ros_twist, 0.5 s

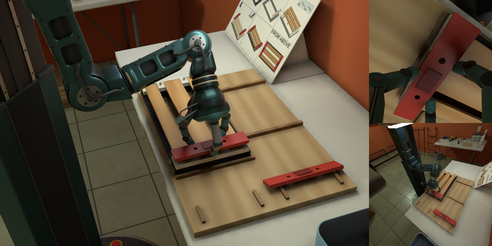R 334 165 880, -1 0 -100, -68 73 1, 62, tips 0 -29 153, 39 23 153, -38 22 153. Base. Camera 700 -623 1590, -39 70 -59, 90 43 -7

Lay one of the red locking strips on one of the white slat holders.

twist: {linear: {x: -0.001, y: -0.003, z: -0.021}, angular: {x: 0.01, y: 0.01, z: 0.00}}
gripper: {position: 0.047}
thumb: {thumb_x: 0.000, thumb_y: 0.000, thumb_z: 0.000}
index: {index_x: 0.000, index_y: 0.000, index_z: 0.000}
middle: {middle_x: 0.000, middle_y: 0.000, middle_z: 0.000}
cmd_vel: {linear: {x: 0.000, y: 0.000}, angular: {z: 0.000}}
